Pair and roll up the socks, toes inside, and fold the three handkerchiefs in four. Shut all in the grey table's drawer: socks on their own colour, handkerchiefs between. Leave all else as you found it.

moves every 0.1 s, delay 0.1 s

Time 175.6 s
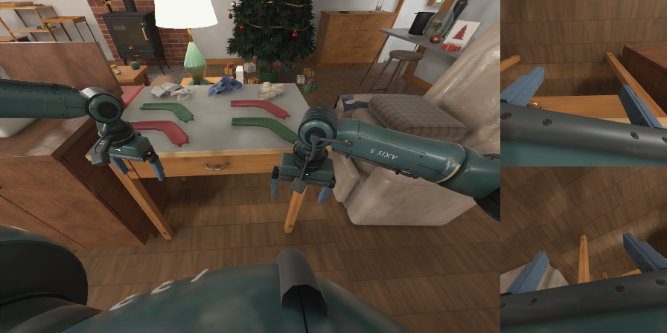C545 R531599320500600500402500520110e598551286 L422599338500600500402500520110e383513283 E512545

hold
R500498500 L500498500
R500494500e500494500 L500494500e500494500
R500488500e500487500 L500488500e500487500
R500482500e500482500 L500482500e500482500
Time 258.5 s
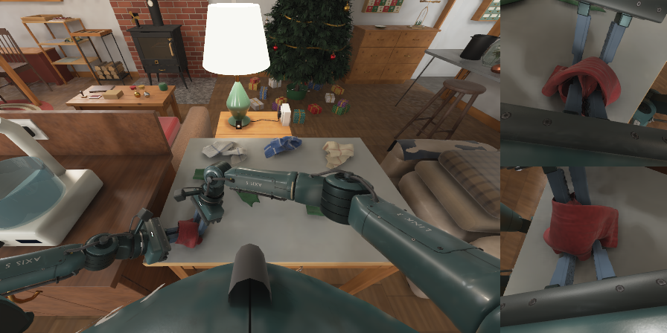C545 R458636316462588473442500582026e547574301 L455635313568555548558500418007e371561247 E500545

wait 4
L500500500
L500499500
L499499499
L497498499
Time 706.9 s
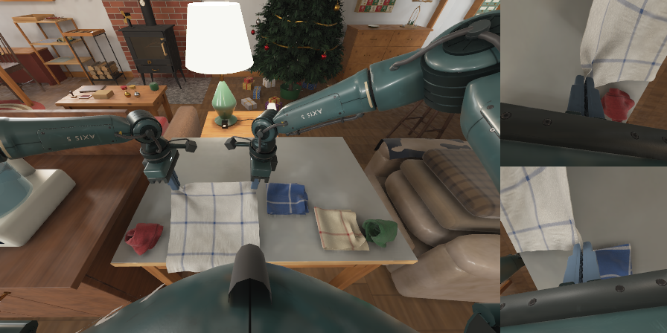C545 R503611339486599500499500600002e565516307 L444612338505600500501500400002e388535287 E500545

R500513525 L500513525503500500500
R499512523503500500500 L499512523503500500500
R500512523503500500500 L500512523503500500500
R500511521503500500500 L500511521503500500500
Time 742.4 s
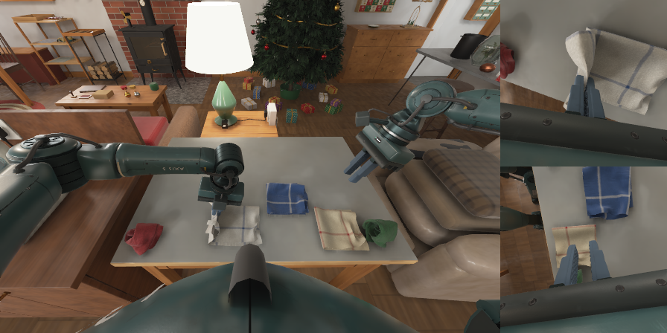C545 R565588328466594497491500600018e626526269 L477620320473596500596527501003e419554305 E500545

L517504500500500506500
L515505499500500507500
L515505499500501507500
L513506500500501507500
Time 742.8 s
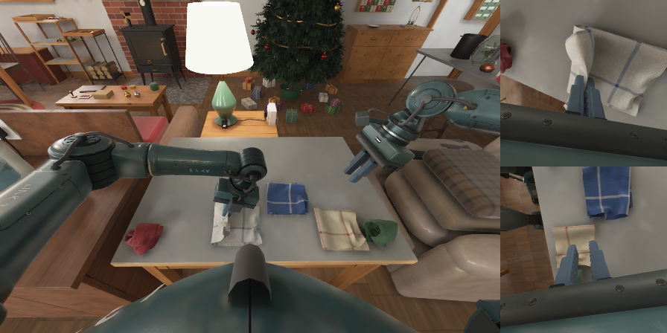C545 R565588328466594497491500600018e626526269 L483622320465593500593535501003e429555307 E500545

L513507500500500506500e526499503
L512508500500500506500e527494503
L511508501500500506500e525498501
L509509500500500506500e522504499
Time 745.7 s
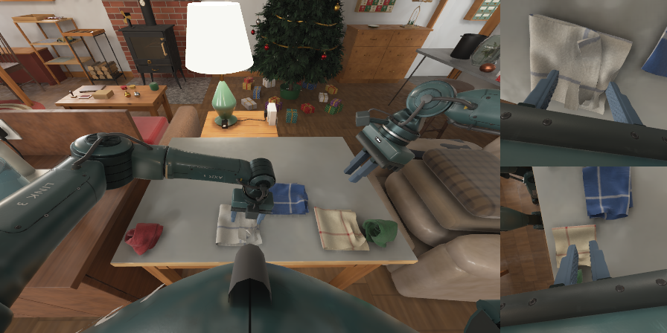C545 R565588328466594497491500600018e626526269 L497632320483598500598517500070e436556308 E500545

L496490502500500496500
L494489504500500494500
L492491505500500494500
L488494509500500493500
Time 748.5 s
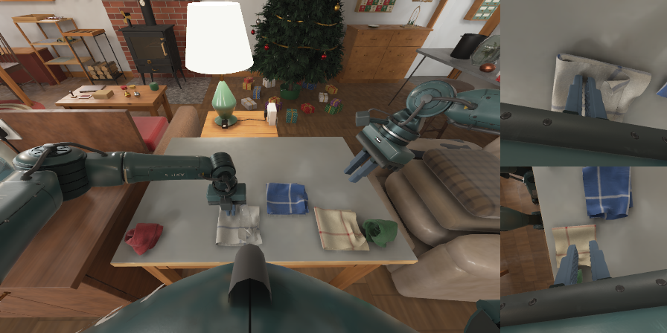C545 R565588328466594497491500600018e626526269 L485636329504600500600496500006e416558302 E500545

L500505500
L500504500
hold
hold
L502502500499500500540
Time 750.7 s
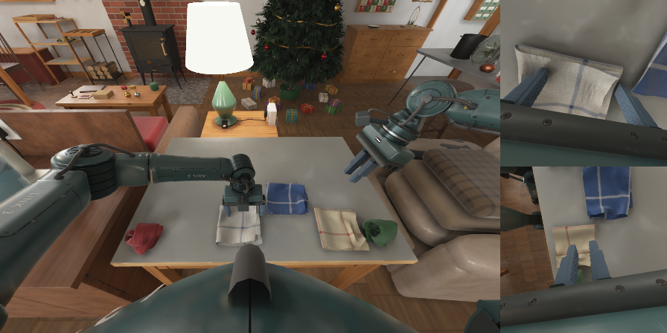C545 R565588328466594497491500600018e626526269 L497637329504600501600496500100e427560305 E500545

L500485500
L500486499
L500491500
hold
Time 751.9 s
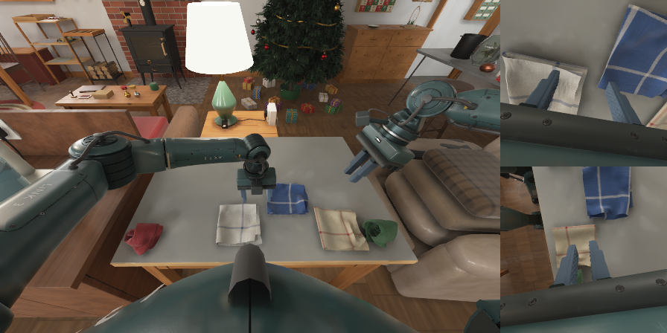C545 R565588328466594497491500600018e626526269 L508626337504600500600496500064e436556308 E500545

L521505515
L519506514
L516505511500500499500
L512504509
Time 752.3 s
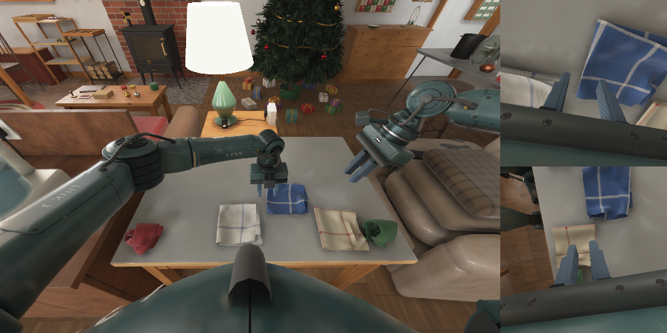C545 R565588328466594497491500600018e626526269 L516628343504600500600496501040e448557307 E500545

L507503505
hold
hold
hold
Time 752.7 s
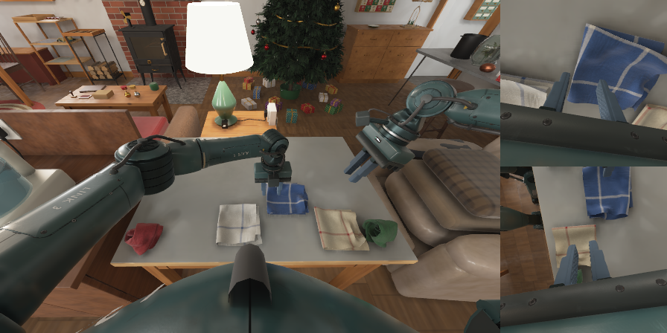C545 R565588328466594497491500600018e626526269 L519629345505600500600495501040e454558307 E500545

L500504501
L502508501
L503511501
L502513501
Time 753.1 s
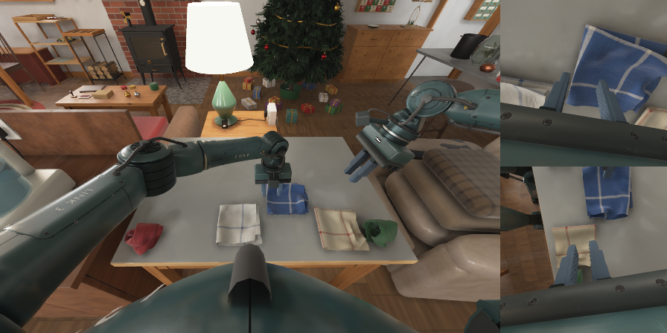C545 R565588328466594497491500600018e626526269 L519631345505600500600495501040e454559306 E500545

L501514500
L500513500
L500509500
L500505500
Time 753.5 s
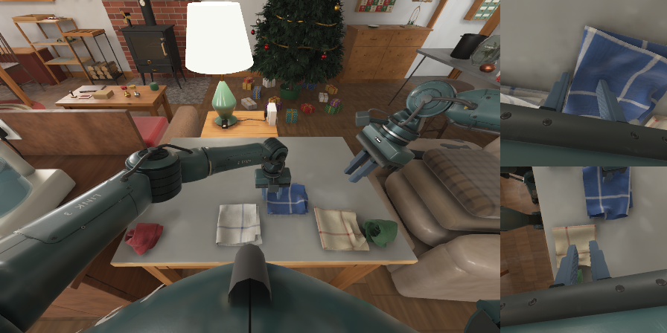C545 R565588328466594497491500600018e626526269 L520637345505600500600495501040e457562305 E500545

L500503500
L500502500
hold
hold
L502501500500500500493
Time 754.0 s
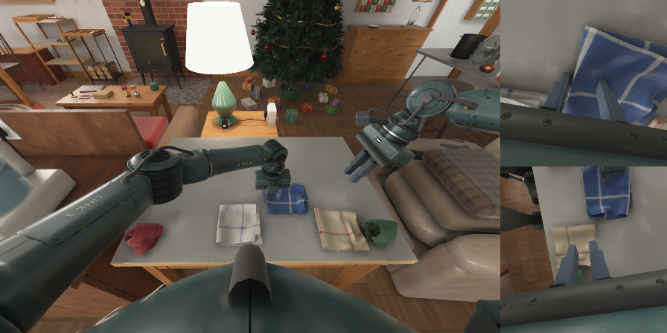C545 R565588328466594497491500600018e626526269 L520638345505600500600495501040e457562305 E500545

L504501500
L505501500500500500493
L505501500500500500493
L506502500500500500493
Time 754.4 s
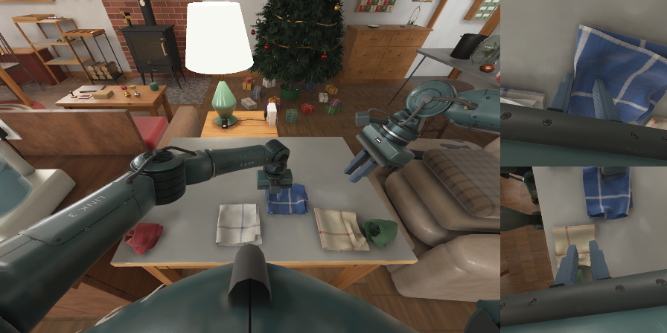C545 R565588328466594497491500600018e626526269 L522638345505600500600495501027e459562304 E500545

L506502500500500500493
L505502499500500500493
L503502500
L501502500500500500493
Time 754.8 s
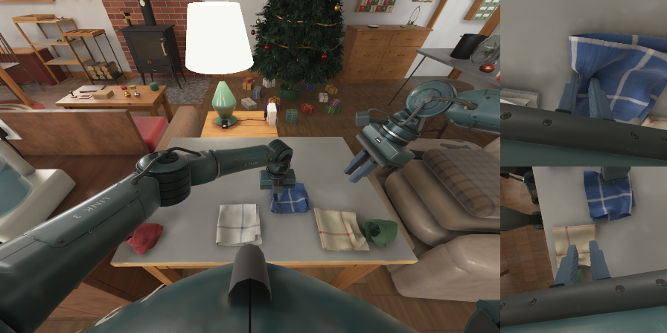C545 R565588328466594497491500600018e626526269 L524638345505600500600495501017e461563304 E500545

hold
L500502499500500500496
hold
L500502500500500500497
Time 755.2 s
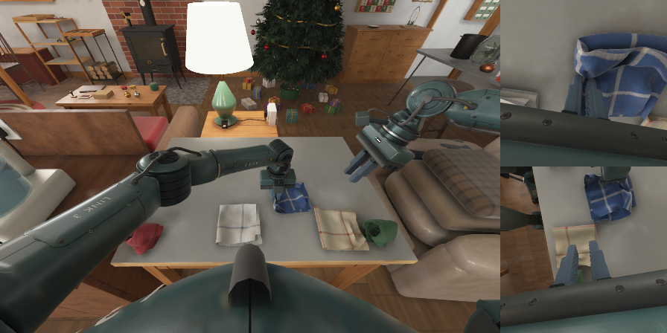C545 R565588328466594497491500600018e626526269 L524638345506600501600494500008e462562304 E500545

hold
hold
hold
L500502500500500501497
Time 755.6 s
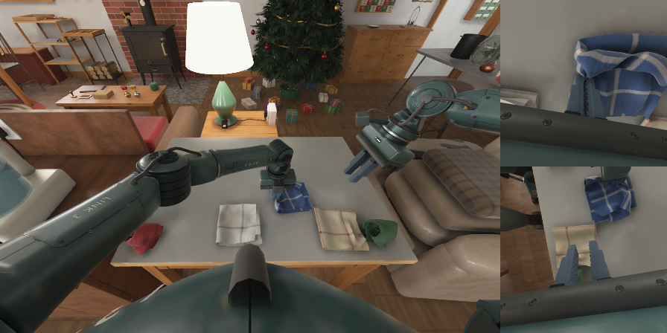C545 R565588328466594497491500600018e626526269 L524638345506600501600494500003e461562304 E500545

hold
hold
L501496499500500500504
L502490499
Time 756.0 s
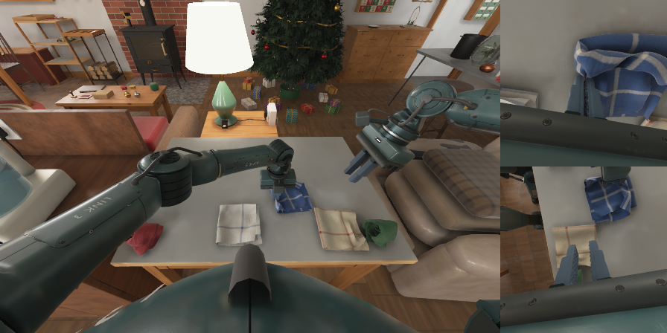C545 R565588328466594497491500600018e626526269 L524637345505600501600495500003e462562304 E500545

L502485500500500501500
L502481501499500502500
L504479500
L505476500500500501500
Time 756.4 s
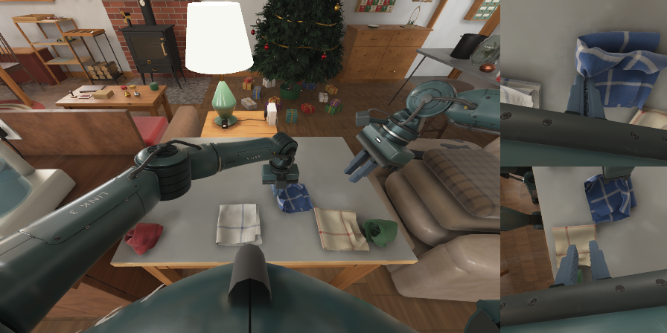C545 R565588328466594497491500600018e626526269 L525631345503600500600497500003e462559305 E500545

L505474500500500502500
L504473500500500502500
L504473500500500502500
L502471500
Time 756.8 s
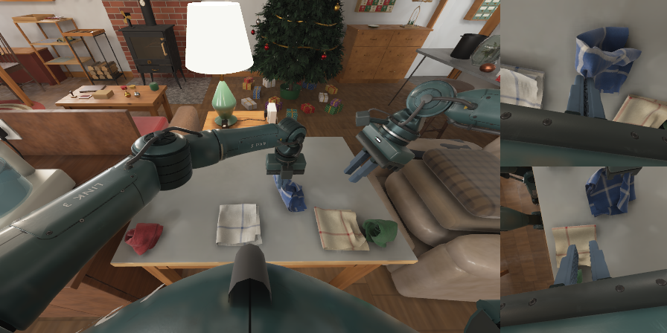C545 R565588328466594497491500600018e626526269 L527619345501600500600499500003e463553306 E500545

L500469498
L498468497
L497468495
L496468493
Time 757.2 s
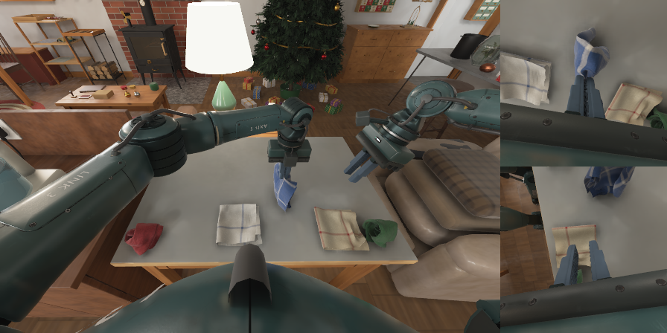C545 R565588328466594497491500600018e626526269 L527604344500600500600500500003e461544308 E500545

L495473493
L496479494
L498489497
hold
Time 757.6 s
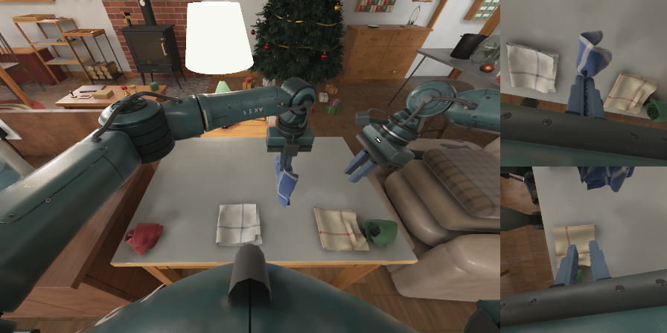C545 R565588328466594497491500600018e626526269 L525595342500600500600500500003e457540309 E500545

hold
hold
hold
L500500500
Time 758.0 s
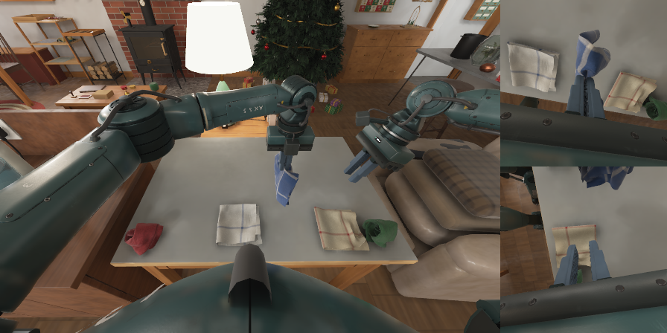C545 R565588328466594497491500600018e626526269 L525595342500600500600500500003e457540309 E500545

hold
hold
hold
hold
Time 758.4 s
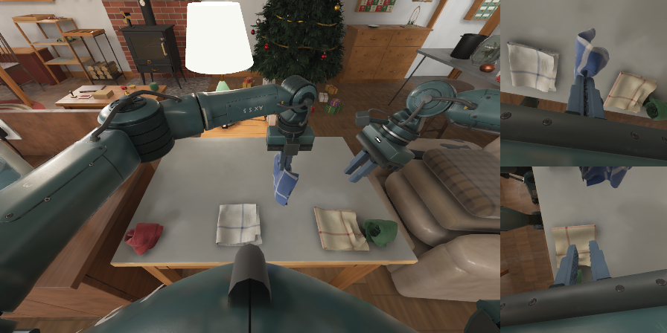C545 R565588328466594497491500600018e626526269 L525595341500600500600500500003e457540309 E500545

hold
hold
hold
hold
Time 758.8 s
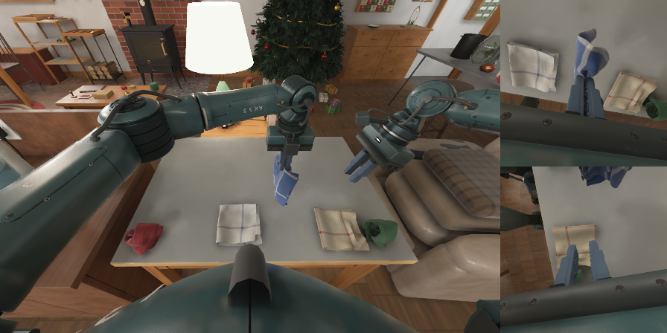C545 R565588328466594497491500600018e626526269 L525595342500600500600500500003e457540309 E500545

hold
hold
hold
hold
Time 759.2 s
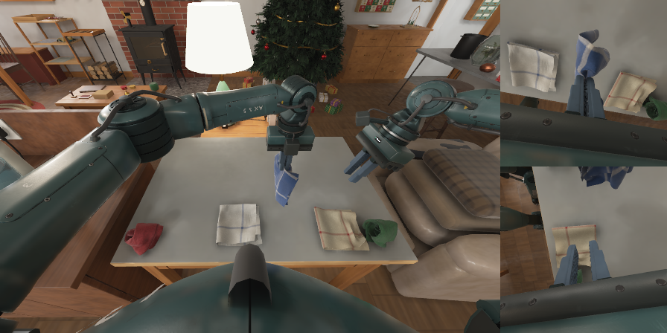C545 R565588328466594497491500600018e626526269 L525595342500600500600500500003e457540309 E500545

hold
hold
hold
hold
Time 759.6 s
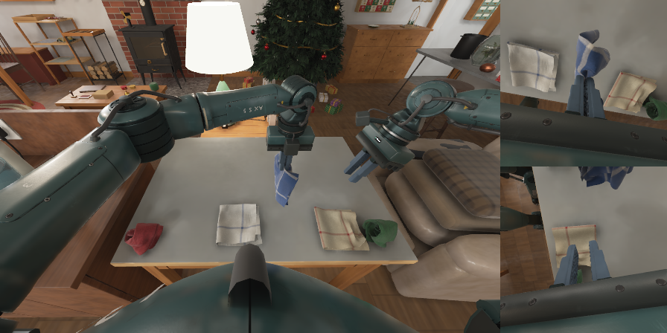C545 R565588328466594497491500600018e626526269 L525595342500600500600500500003e457540309 E500545

hold
hold
hold
hold
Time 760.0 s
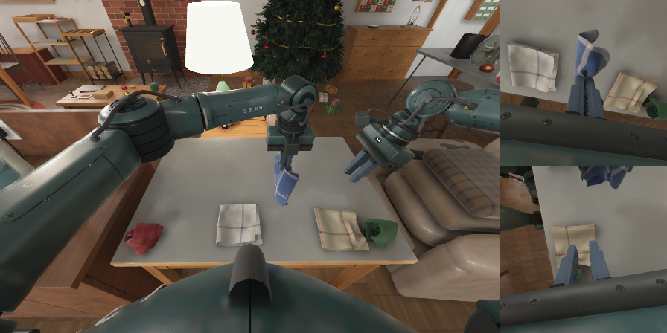C545 R565588328466594497491500600018e626526269 L525595342500600500600500500003e457540309 E500545

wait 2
B493499500
B482498500
B469497499
B457497499
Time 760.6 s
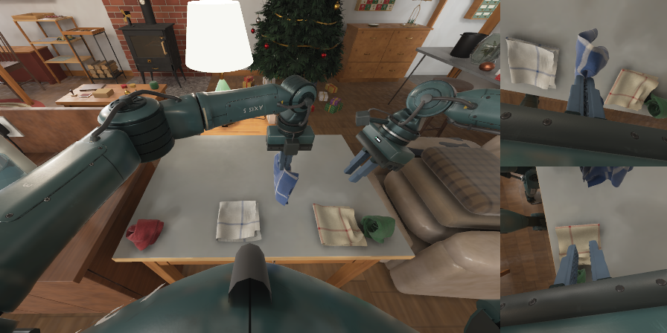C545 R565588328466594497491500600018e625526270 L525595341500600500600500500003e457540310 E500545

B447496499
B441495499
B438495498
B438495498
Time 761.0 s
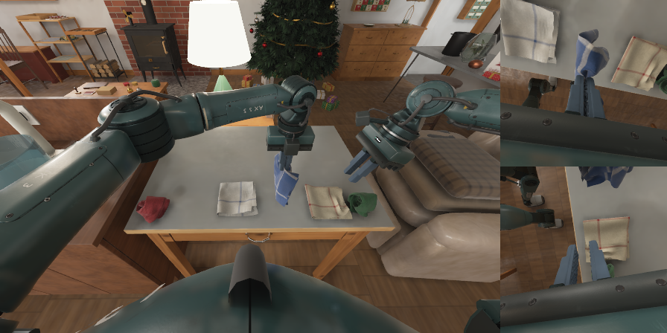C545 R565588328466594497491500600018e625526272 L525595342500600500600500500003e457540312 E500545

B440495499
B444495499
B452496499
B461497499
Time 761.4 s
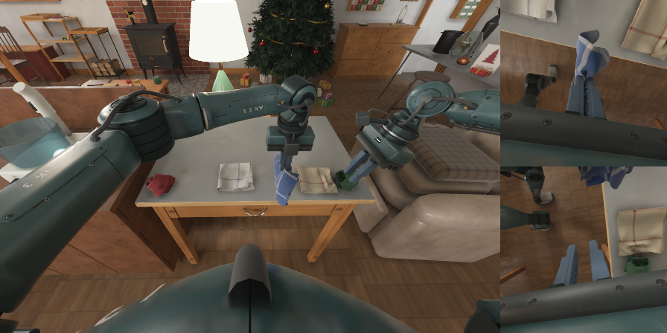C545 R565588328466594497491500600018e625526272 L525595342500600500600500500003e457540312 E500545

B473498499
B486499499
hold
hold
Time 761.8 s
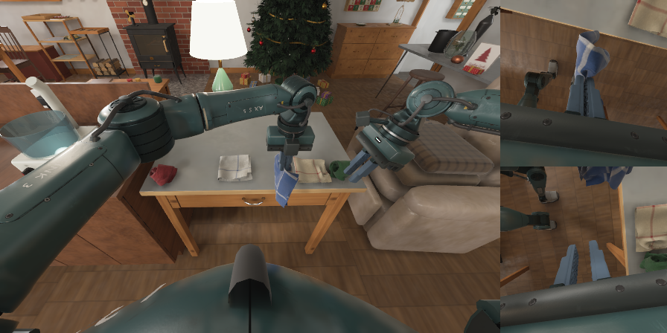C545 R565588328466594497491500600018e626526269 L525595342500600500600500500003e457540309 E500545

hold
hold
hold
hold
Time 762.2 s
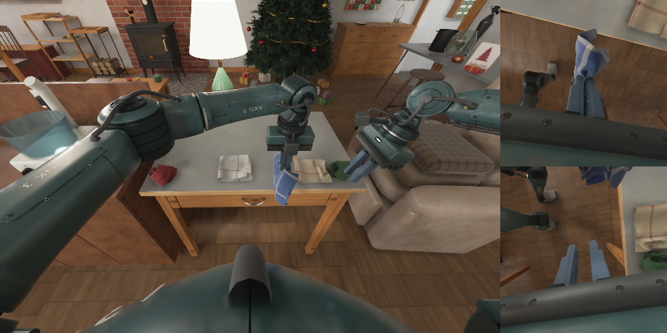C545 R565588328466594497491500600018e626526269 L525595342500600500600500500003e457540309 E500545

hold
hold
hold
hold
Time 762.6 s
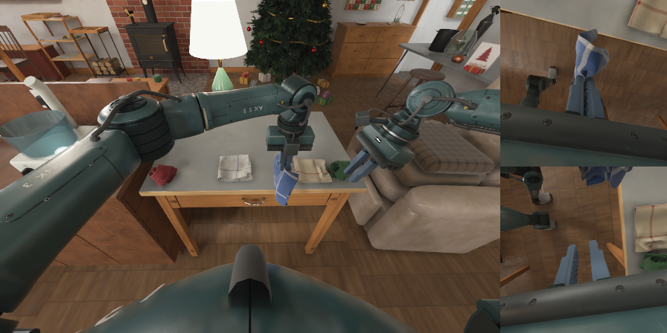C545 R565588328466594497491500600018e626526269 L525595342500600500600500500003e457540309 E500545

hold
hold
hold
hold
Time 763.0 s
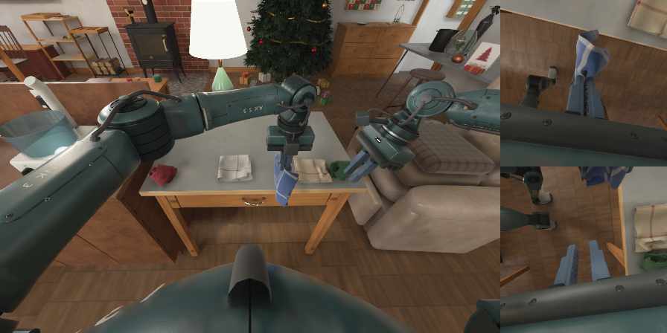C545 R565588328466594497491500600018e626526269 L525595342500600500600500500003e457540309 E500545

hold
hold
hold
hold
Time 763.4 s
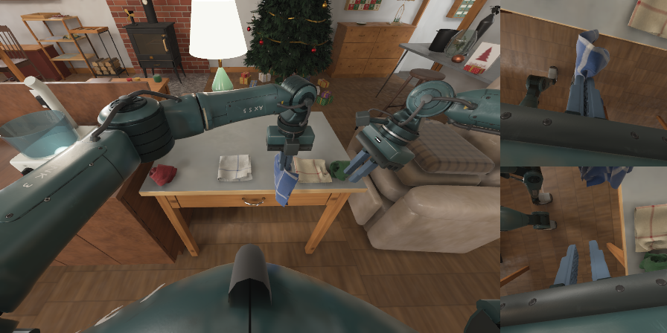C545 R565588328466594497491500600018e626526269 L525595342500600500600500500003e457540309 E500545

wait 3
L490500498
L479499496
L470499495
L466499493
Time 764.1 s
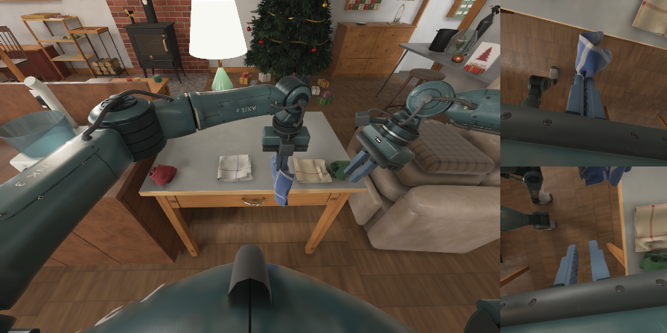C545 R565588328466594497491500600018e626526269 L520595341500600501600500500003e452540310 E500545

L462500492
L459500492
L456499492
L454499491
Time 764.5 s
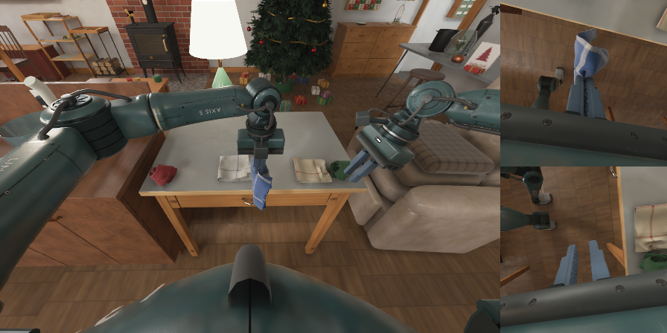C545 R565588328466594497491500600018e626526269 L502594337500600501600500500003e429540309 E500545

L453499490
L454499490499499500500
L454499491
L456499492
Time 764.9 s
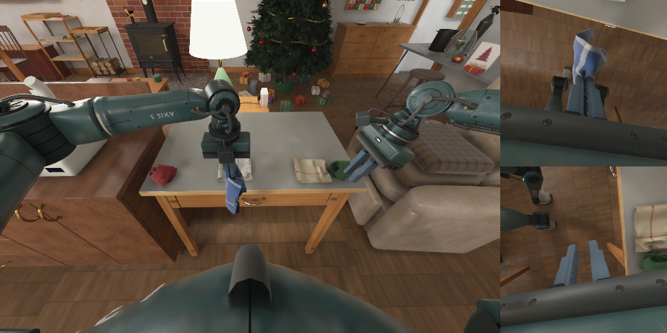C545 R565588328466594497491500600018e626526269 L482594333501600500600499501003e410540303 E500545

L458499492
L461500492
L465500493
L469500494
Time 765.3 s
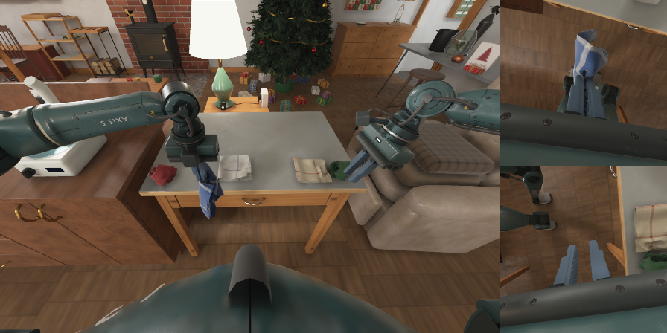C545 R565588328466594497491500600018e626526269 L466594330501600500600499501003e398540296 E500545

L475499495
L481499496
L490500498
L497500500
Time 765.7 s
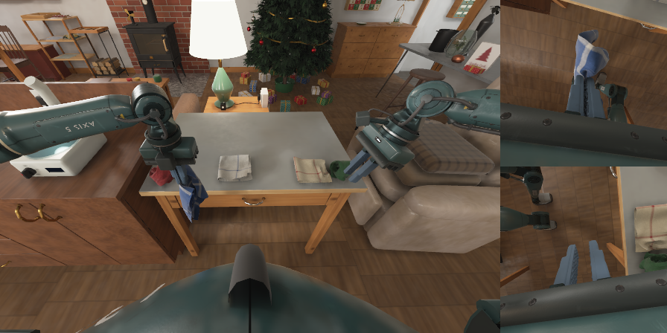C545 R565588328466594497491500600018e626526269 L454593327500600500600500501003e390540289 E500545

hold
hold
hold
hold
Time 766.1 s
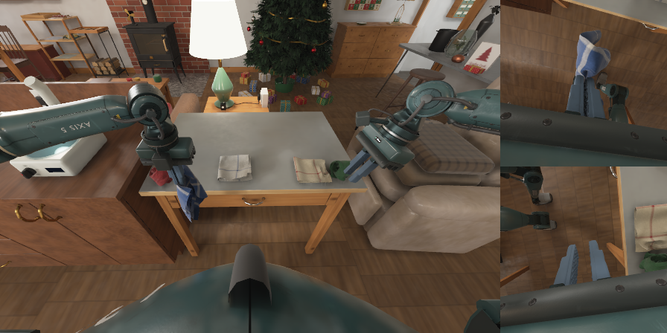C545 R565588328466594497491500600018e626526269 L454594327500600500600500501003e389540288 E500545

hold
hold
R499500500
R496500501500501501500
